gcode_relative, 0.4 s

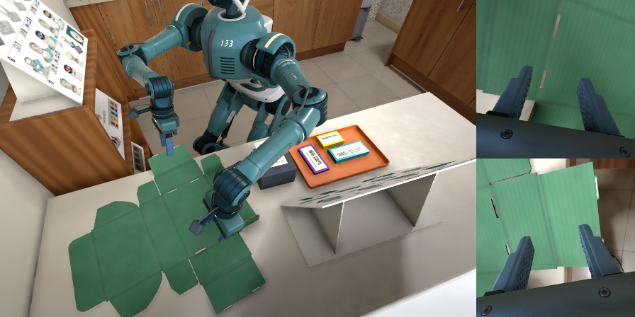R 486 111 85, 25 9 -96, -28 -95 -16, 50. L 577 440 80, 17 -18 -97, -27 -95 13, 50. Base. Camera 727 688 717, -44 -45 -78, -67 74 -4

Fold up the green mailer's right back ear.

T1 G91 G1 X-8.1 Y-30.4 Z-33.2 A3.0 B10.2 C0.3 S50.3
T2 G91 G1 X-3.0 Y-42.6 Z-43.7 A8.9 B8.8 C-1.7 S50.4
